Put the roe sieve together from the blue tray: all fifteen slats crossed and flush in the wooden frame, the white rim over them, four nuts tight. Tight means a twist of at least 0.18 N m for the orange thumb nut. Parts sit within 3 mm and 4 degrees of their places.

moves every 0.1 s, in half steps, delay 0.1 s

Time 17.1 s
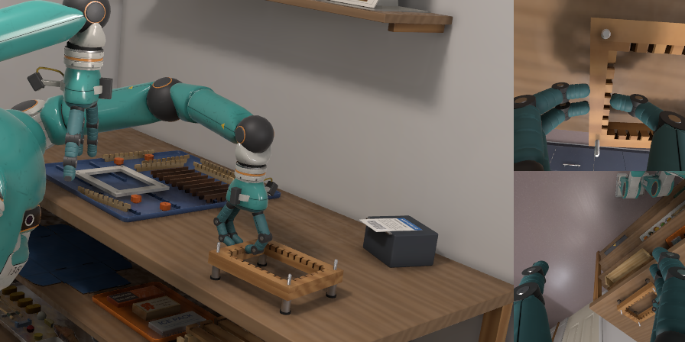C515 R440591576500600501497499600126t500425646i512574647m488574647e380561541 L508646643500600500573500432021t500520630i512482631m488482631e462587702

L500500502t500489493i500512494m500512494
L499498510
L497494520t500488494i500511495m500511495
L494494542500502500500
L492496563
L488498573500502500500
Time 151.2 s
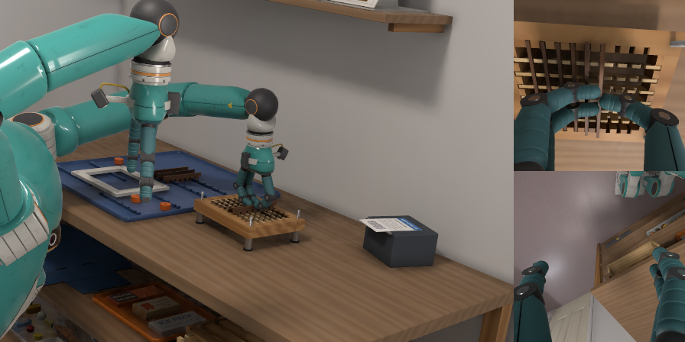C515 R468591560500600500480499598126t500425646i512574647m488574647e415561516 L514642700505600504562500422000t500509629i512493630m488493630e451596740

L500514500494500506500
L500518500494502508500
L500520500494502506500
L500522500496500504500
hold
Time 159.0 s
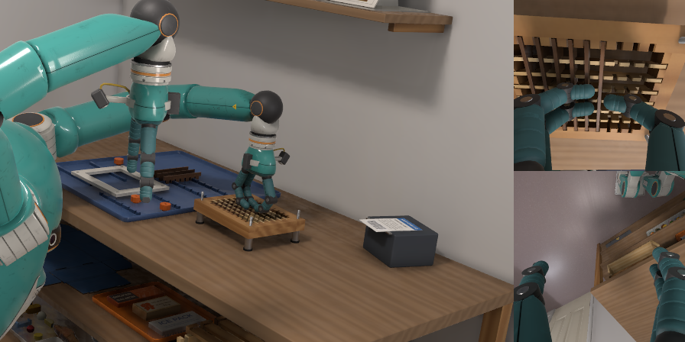C515 R468591560500600500480499598126t500425646i512574647m488574647e415561516 L514642699500600500562500421010t500514629i512487630m488487630e452597740

L493446510t500500501i500501500
L482460531
L469484560502500502500
L457502583504498504500
L451508591504498504500
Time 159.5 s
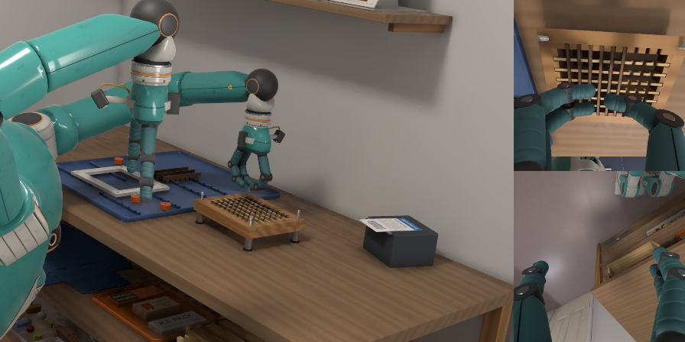C515 R468591560500600501480499598126t500425646i512574647m488574647e415561516 L509633709499600501562501422009t500514630i512487630m488487630e447593743

L449508593504498504500
L447508593504498504500e435498546
L447508593504498504500
L449508593504498504500
L449510595504498504500
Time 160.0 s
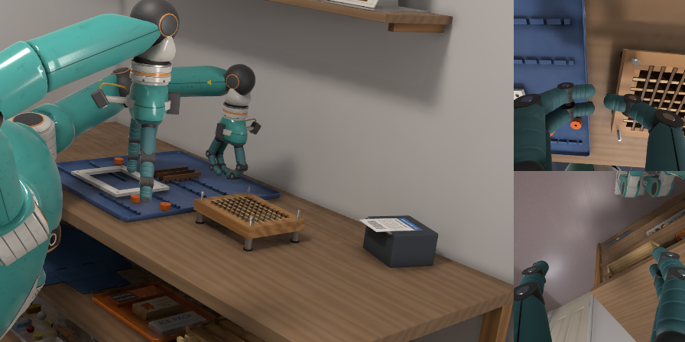C515 R468591560500600501480499598126t500425646i512574647m488574647e415561516 L494635735496600504564506423009t500514630i512487630m488487630e430594756

L449512593504498504500
L449512593504498504500
L449512593504498504500
L449512591504498504500
L451512591504498504500
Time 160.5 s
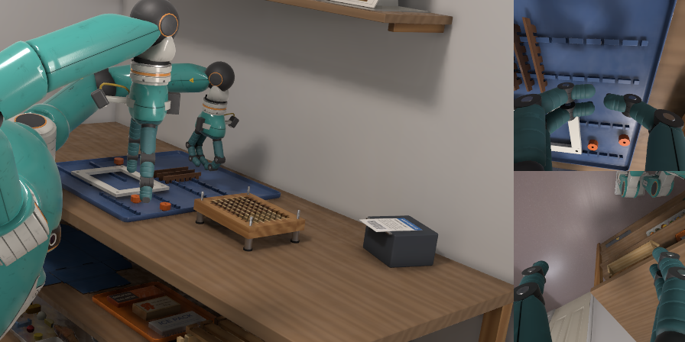C515 R468591560500600501480499598126t500425646i512574647m488574647e415561516 L480638760493599508565510425009t500514630i512487630m488487630e413595764

L451512591506498504500
L453512587504500504500
L462514570504500504500
L475520546
L487518523
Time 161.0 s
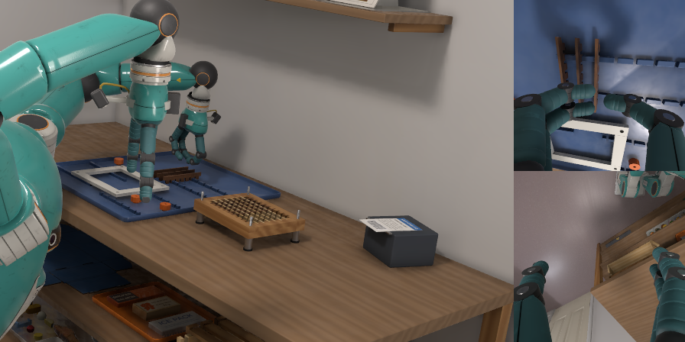C515 R468591560500600501480499598126t500425646i512574647m488574647e415561516 L468642782490599511565515426009t500514630i512487630m488487630e402596766

L495510510
hold
hold
hold
L500512498500498500500
L500524498
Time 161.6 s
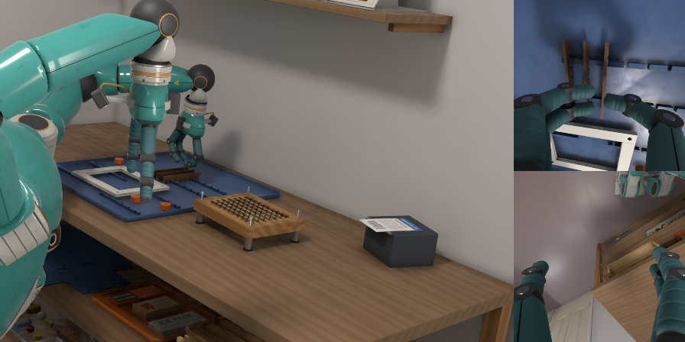C515 R468591560500600500480499598126t500425646i512574647m488574647e415561516 L467644785490599511565515426009t500514630i512487630m488487630e400596767

L500530500500498500500
L500530500
L500528500
L500522500
L500512500
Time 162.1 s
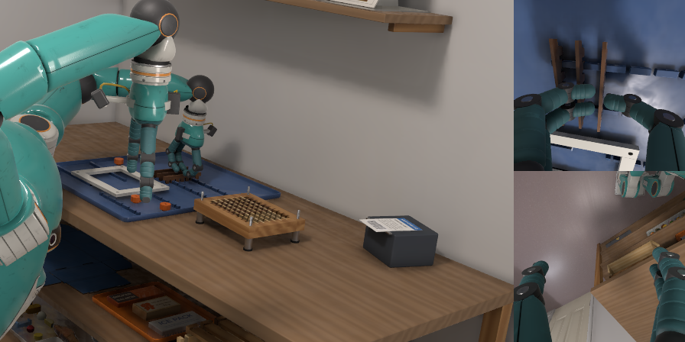C515 R468591560500600500480499598126t500425646i512574647m488574647e415561516 L467652784489599511566516427009t500514630i512487630m488487630e400597767

hold
hold
Lt500496500i500504500m500504500
Lt500495500i500505500m500505500
hold
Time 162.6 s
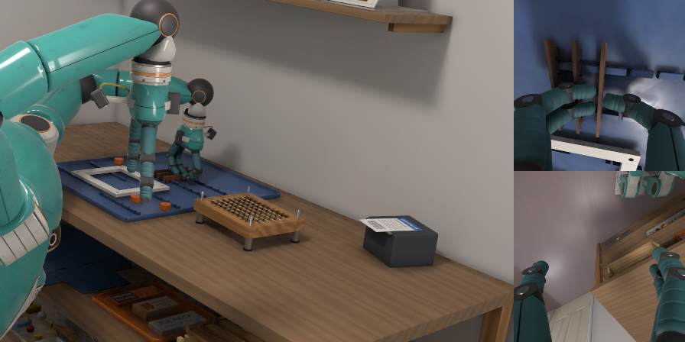C515 R468591560500600500480499598126t500425646i512574647m488574647e415561516 L467653784490599511566515427005t500512630i512489630m488489630e399597767

Lt500496500i500505500m500505500
Lt500498498i500502499m500502499
Lt500491493i500508495m500508495
Lt500484487i500513491m500513491
Lt500482485i500514490m500514490
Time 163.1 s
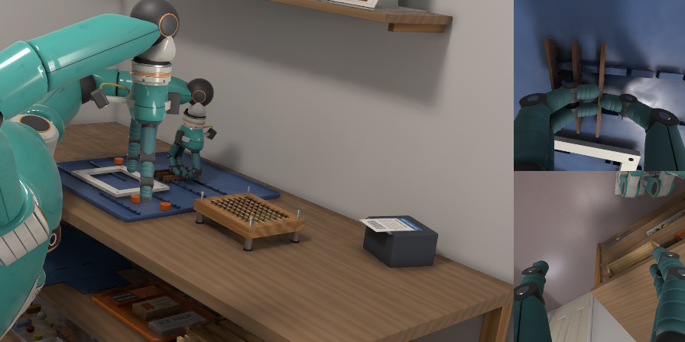C515 R468591560500600500480499598126t500425646i512574647m488574647e415561516 L467653784490599511566515427000t500509629i512493630m488493630e399597767

Li500514491m500514491
Lt500482486
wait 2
L498478500
L500456498
L506448492
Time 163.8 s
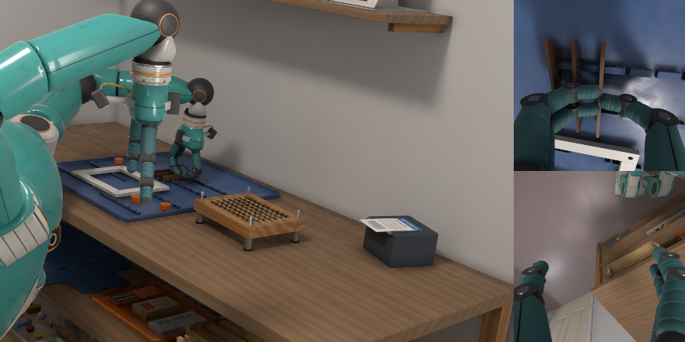C515 R468591560500600500480499598126t500425646i512574647m488574647e415561516 L467651784490599511566515427000t500509629i512493630m488493630e399597767

L515450477
L527460450498500500500e526486493
L540470426496502498500e534488492
L549472413496502496500
L551476409
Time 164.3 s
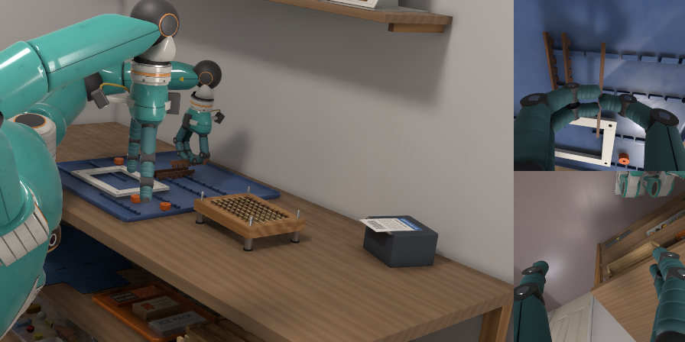C515 R468591560500600500480500598126t500425646i512574647m488574647e415561516 L473639774491599510566514426000t500509629i512493630m488493630e405595765

L551476409496502496500
L551478409
L551482407496502496500
L553486407496502496500e561488472
L553490407496502496500e564490468
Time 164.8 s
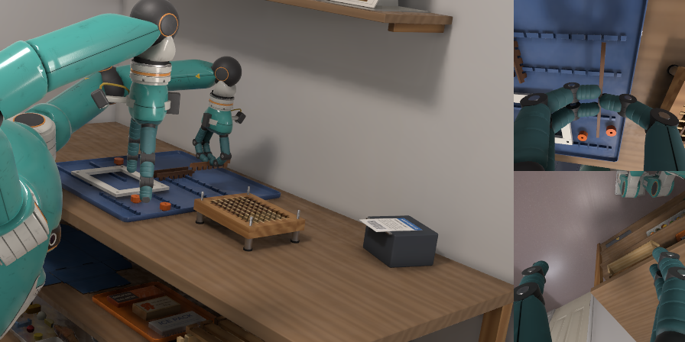C515 R468591560500600500480500598126t500425646i512574647m488574647e415561516 L487633749494600507565510425000t500509629i512493630m488493630e420594761

L553492405496502496500e564496466
L551498407496502496500e564496462
L551500407496502496500
L553502405496502496500
L553500407496502496500
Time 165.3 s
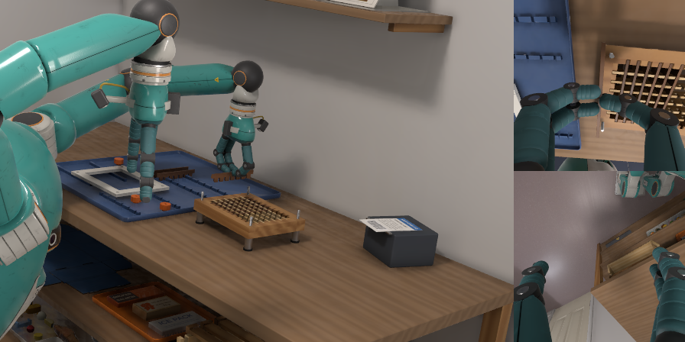C515 R468591560500600500480500598126t500425646i512574647m488574647e415561516 L501632723497600504564505423000t500509629i512493630m488493630e438592751

L551500409496502496500
L547502413496502496500
L538510430496502498500
L527520452498502498500
L515534477
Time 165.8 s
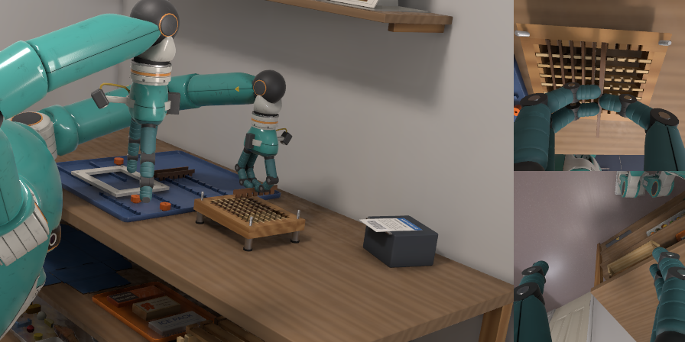C515 R468591560500600500480500598126t500425646i512574647m488574647e415561516 L514632699499600501562501422000t500509629i512493630m488493630e453593737

L504538494
L500524500
L500508500
hold
Lt500481485i500514492m500514492
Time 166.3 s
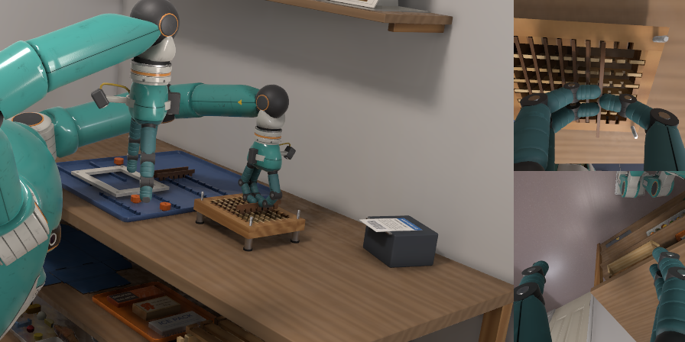C515 R468591560500600500480499598126t500425646i512574647m488574647e415561516 L516639696500600500562500421000t500509629i512493630m488493630e455596736

L500500502500500498500
L500504502504500494500
L500510502507500490500e489492511
L500514500506500492500
L498514500
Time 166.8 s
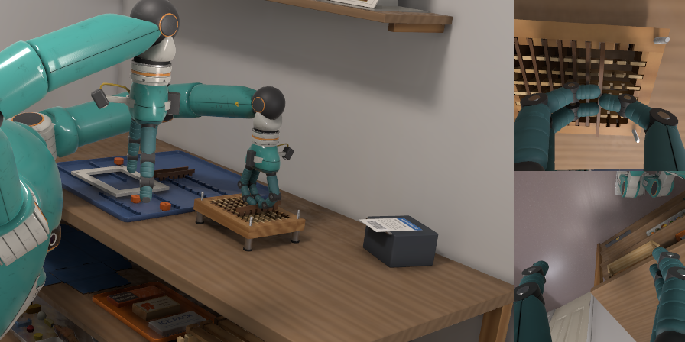C515 R468591560500600500480499598126t500425646i512574647m488574647e415561516 L516640696504600503562500421000t500508630i512493630m488493630e454596737

L498512500
L498508500
L500506500498500502500
L500504500496500504500
L500506500494500506500
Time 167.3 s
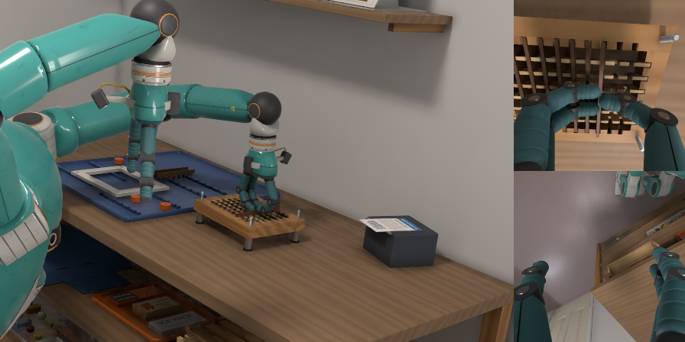C515 R468591560500600500480499598126t500425646i512574647m488574647e415561516 L516643696505600503562500421000t500508630i512493630m488493630e453596738

L500508500494500508500
hold
L500504500
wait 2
Lt500490493i500508496m500508496
Lt500499500i500501500m500501500
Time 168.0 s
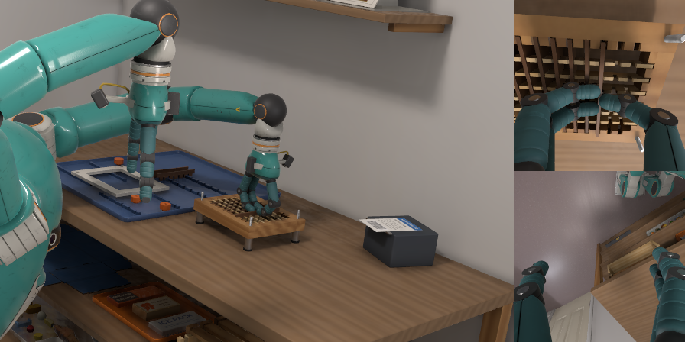C515 R468591560500600500480499598126t500425646i512574647m488574647e415561516 L516644696500600500562500421000t500508630i512493630m488493630e454597737

Lt500502500i500499500m500499500
Lt500503500i500497500m500497500
Lt500503499i500496500m500495500
Lt500503499i500496500
Li500496501m500496501
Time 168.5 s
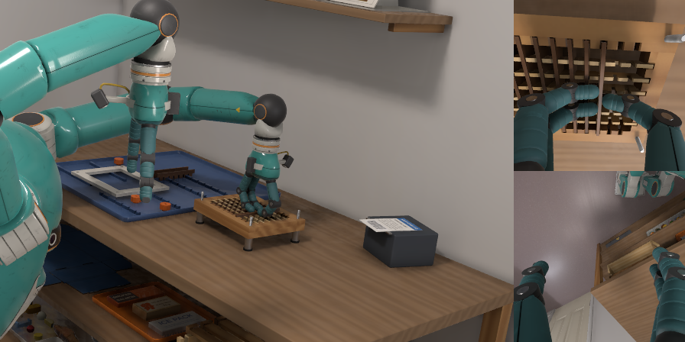C515 R468591560500600500480499598126t500425646i512574647m488574647e415561516 L516644696500600500562500421004t500512630i512491629m488491629e454597737

Lt500501500i500496501m500496501
Li500496501
L500500500
Li500497502m500497502
hold
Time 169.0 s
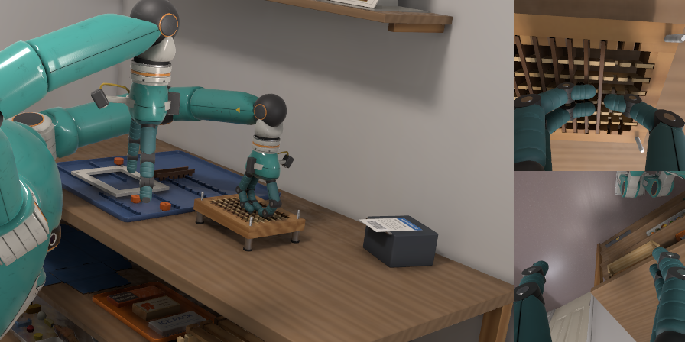C515 R468591560500600500480499598126t500425646i512574647m488574647e415561516 L516644696500600500562500422009t500514630i512487629m488488629e454597737

L500488500
L500468502
L498452504i500501500m500501500
L495448510
L484458529
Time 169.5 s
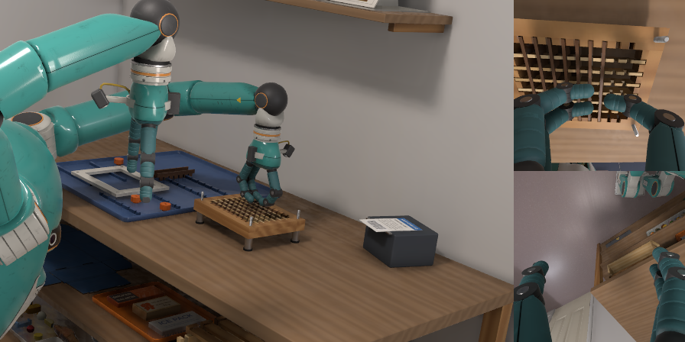C515 R468591560500600500480499598126t500425646i512574647m488574647e415561516 L515637697500600500562500421010t500514630i512486631m488486631e454595736

L467482558502498502500
L455500581502498504500
L449506589502498504500
L447506589504500504500
L447508589504500504500
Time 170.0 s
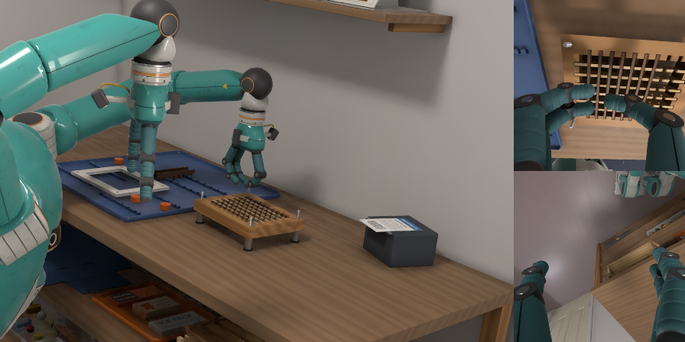C515 R468591560500600501480499598126t500425646i512574647m488574647e415561516 L505633716499600502563502422010t500514630i512487631m488487631e443594747

L447508593504498504500
L447508593e432496540
L449508591504498504500
L449508591504498504500
L447512591504498504500
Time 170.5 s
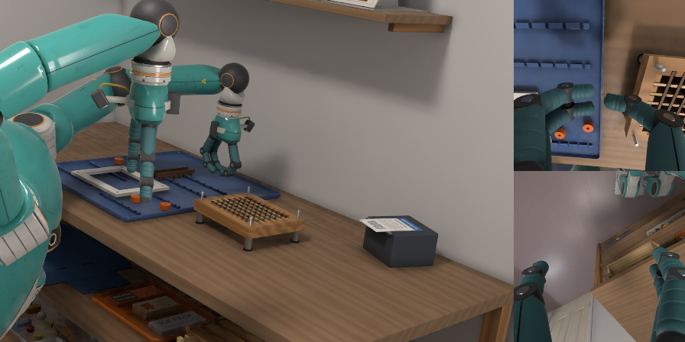C515 R468591560500600501480499598126t500425646i512574647m488574647e415561516 L490636741496600505564507423010t500514630i512487631m488487631e425594759

L447512591504498504500
L449510591504498504500
L449510591504498504500
L447510591504498504500
L447512591504500504500
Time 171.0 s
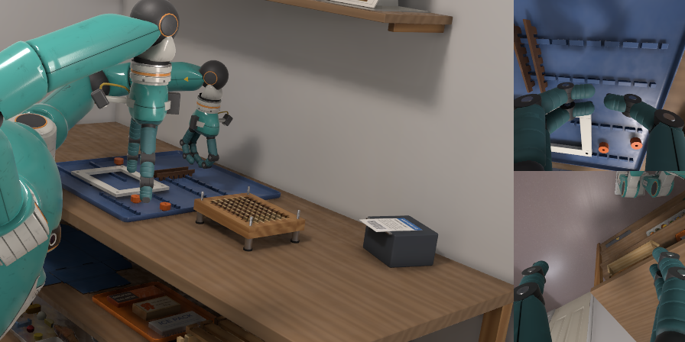C515 R468591560500600501480499598126t500425646i512574647m488574647e415561516 L476639766492599508565511425010t500514630i512487631m488487631e409595765

L449510589504500504500
L451510585504498504500
L462514568
L474520544
L487518523502500500500
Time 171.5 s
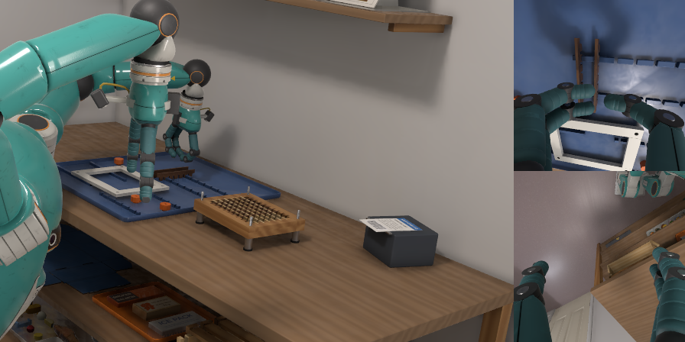C515 R468591560500600501480499598126t500425646i512574647m488574647e415561516 L464642788490599511565515426010t500514630i512487631m488487631e398596767

L496508508
hold
L500500500
hold
L500506500
L500518500500498500500
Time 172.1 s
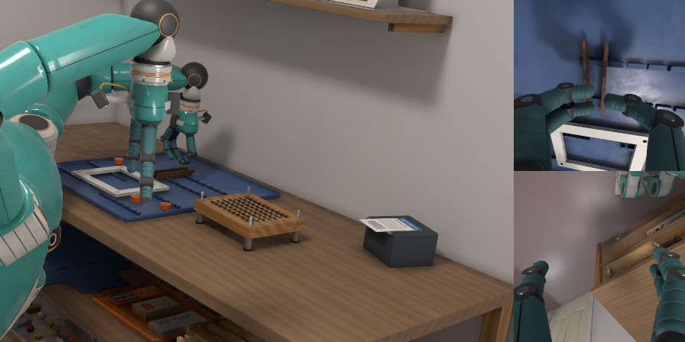C515 R468591560500600500480499598126t500425646i512574647m488574647e415561516 L463644790490599511565515426010t500514630i512487631m488487631e396596767

L500528500
L500532500
L498528500
L500524500500498500500
L500518500
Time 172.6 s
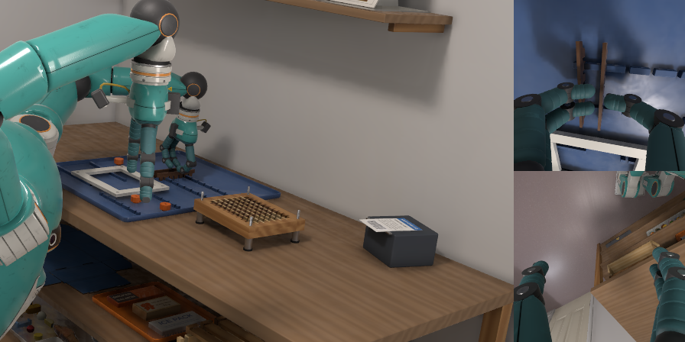C515 R468591560500600500480499598126t500425646i512574647m488574647e415561516 L463651790490599511566515426010t500514630i512487631m488487631e396597767

hold
hold
Lt500496500i500504500m500504500
Lt500495500i500505500m500505500
Li500505500m500505500
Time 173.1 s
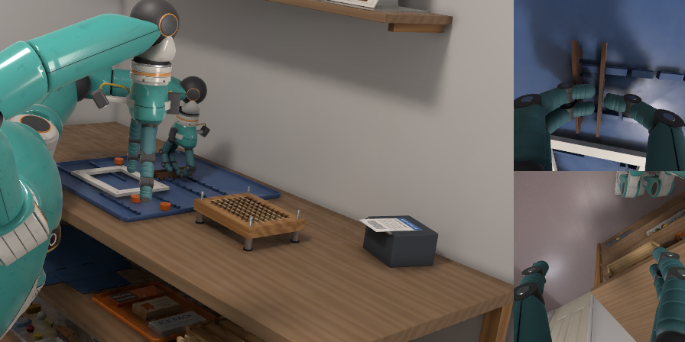C515 R468591560500600500480499598126t500425646i512574647m488574647e415561516 L463653790489599511567515427008t500513630i512488631m488488631e396597767

Lt500496500i500505500m500505500
Lt500500499i500501500m500501500
Lt500494495i500505496m500506496
Lt500487489i500511492m500511492
Lt500482486i500514490m500515490
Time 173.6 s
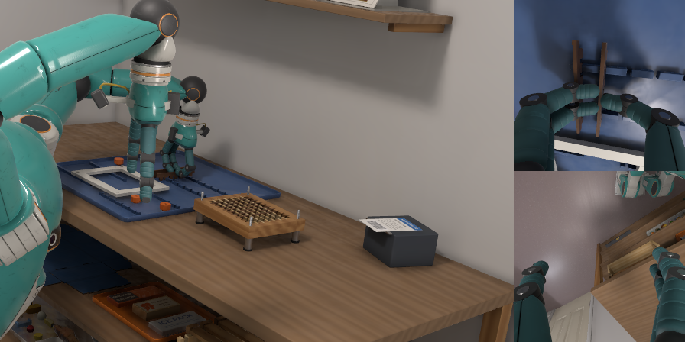C515 R468591560500600500480499598126t500425646i512574647m488574647e415561516 L463653790489599511567515427001t500510629i512492631m488492631e396597767

Lm500514491
Lt500482486i500514492
hold
hold
L498480500
L500458500
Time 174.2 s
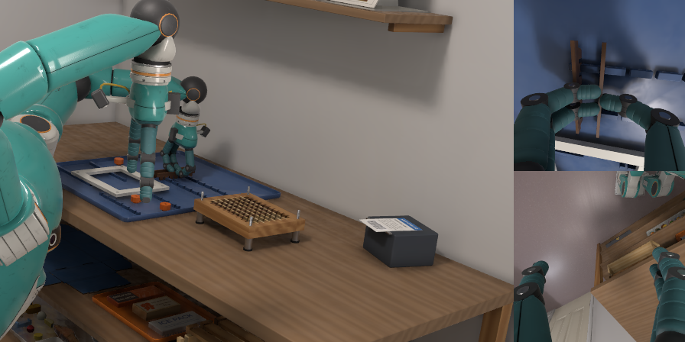C515 R468591560500600500480499598126t500425646i512574647m488574647e415561516 L463653790490599511566515427000t500509629i512493630m488493630e396597767

L506448492
L513450477
L529460452498502500500
L544472427498502498500e534492494
L551476415498502498500
